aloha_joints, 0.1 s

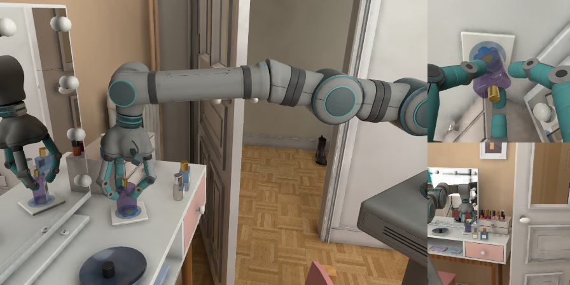R joints -57 74 -3 23 -1 77 7, 526 657 77, 10 12 -99, 63 76 16, 36, tips 0 -29 178, 22 13 177, -25 15 178. Camera -207 897 503, 76 -54 -37, -57 -82 2
[-1.003, 1.292, -0.045, 0.393, -0.019, 1.341, 0.123, 0.20, 0.000, -0.029, 0.178, 0.022, 0.013, 0.177, -0.025, 0.015, 0.178]

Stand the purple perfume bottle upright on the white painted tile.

[-1.004, 1.214, -0.002, 0.449, -0.020, 1.302, 0.124, 0.32, 0.000, -0.039, 0.178, 0.033, 0.019, 0.178, -0.034, 0.020, 0.178]
